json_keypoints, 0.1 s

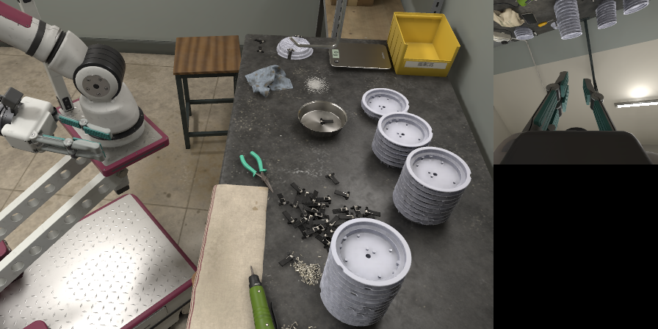R 167 -381 361, 61 -78 -14, 79 58 21, 26. Camera 27 -955 855, 45 53 -72, 77 -64 0
{"arm": {"points": [94.1, -286.9, 377.7, 149.4, -393.8, 356.5, 185.4, -367.3, 366.3]}}

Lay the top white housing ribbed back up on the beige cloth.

{"arm": {"points": [129.7, -315.9, 371.7, 176.3, -424.2, 339.8, 213.8, -402.9, 354.9]}}
